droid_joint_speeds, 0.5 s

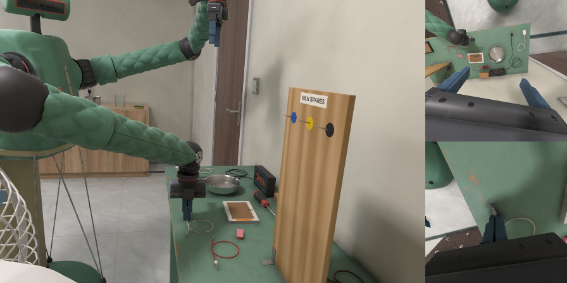R joints 90 45 -113 109 -98 68 -42, 715 -197 13, 0 0 -100, 95 30 0, 2. L joints 108 30 -74 93 -72 113 -110, 737 63 582, 0 0 -100, 0 100 0, 110. Torso joints 662. Camera 919 -1061 477, -15 96 -23, 99 16 5

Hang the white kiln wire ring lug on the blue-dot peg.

[0.03, 0.06, 0.04, 0.07, -0.06, -0.04, 0.14, 1.00, 0.00, 0.00, 0.00, 0.00, 0.00, 0.00, 0.00, 0.00, 0.000]
